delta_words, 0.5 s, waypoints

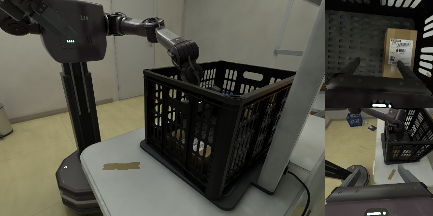R -258 5 474, 52 71 48, 68 -1 -73, 110. L 145 324 538, 18 96 -22, -78 1 -62, 110. Camera 417, 1 41 91, 100 -3 0

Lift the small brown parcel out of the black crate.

R right 1 near 1 tipaway 0 L left 12 down 2 away 58 tipaway 9 cw 1 tipleft 7
